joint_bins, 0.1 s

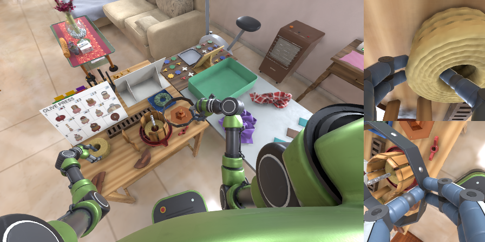R joints 16 -6 128 52 -84 127, 488 -203 1102, 30 23 -92, -60 -71 -37, 0, tips 0 -7 145, 12 7 146, -12 7 146. L joints 33 13 63 37 -44 149, 550 415 822, 10 -29 -95, 96 27 2, 37, tips 0 27 144, 12 -27 146, -12 -29 146. Torso joints 767. Base. Camera 99 -18 1757, 49 -14 -86, -28 -96 0

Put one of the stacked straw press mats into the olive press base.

128 128 128 128 128 128 0 128 128 128 128 128 128 128 128 128 128 128 128 128 128 128 45 128 126 128 128 130 127 128 130 127 128 128 128 128
